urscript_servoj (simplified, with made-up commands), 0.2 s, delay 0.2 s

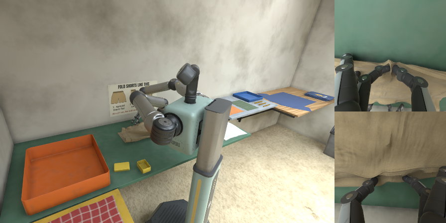R joints 100 31 -124 67 -66 19 50, 647 -310 19, 1 1 -100, 22 98 2, 55, tips 0 -38 145, 23 102 129, 0 35 147, -23 102 129. L joints 101 -24 -111 84 -67 -2 92, 420 -210 19, 24 -6 -97, 28 96 1, 0, tips 0 12 143, 23 -88 140, 0 -6 144, -23 -78 145. Torso joints 666. Base. Camera -324 871 830, 47 -78 -42, -84 -54 7
right: servoj([1.7531, 0.5483, -2.1571, 1.1652, -1.1511, 0.3324, 0.8683])
right: rq_move(143)
right: set_thumb([0.000, -0.038, 0.145])
right: set_index([0.023, 0.102, 0.129])
right: set_middle([0.000, 0.035, 0.147])
right: set_ring([-0.023, 0.102, 0.129])
left: servoj([1.7559, -0.4106, -1.9328, 1.4634, -1.1691, -0.0360, 1.6006])
left: rq_move(255)
left: set_thumb([0.000, 0.012, 0.143])
left: set_index([0.023, -0.088, 0.140])
left: set_middle([0.000, -0.006, 0.144])
left: set_ring([-0.023, -0.078, 0.145])
set_torso([0.666])
set_base([0.000, 0.000, 0.0000])

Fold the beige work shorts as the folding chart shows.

right: servoj([1.7480, 0.5524, -2.1561, 1.1662, -1.1453, 0.3337, 0.8673])
right: rq_move(232)
right: set_thumb([0.000, -0.017, 0.141])
right: set_index([0.023, 0.096, 0.134])
right: set_middle([0.000, 0.007, 0.139])
right: set_ring([-0.023, 0.096, 0.134])
left: servoj([1.7539, -0.4111, -1.9348, 1.4611, -1.1669, -0.0356, 1.5987])
left: set_thumb([0.000, -0.007, 0.133])
left: set_index([0.023, -0.089, 0.141])
left: set_middle([0.000, 0.022, 0.126])
set_base([0.000, 0.000, -0.0001])
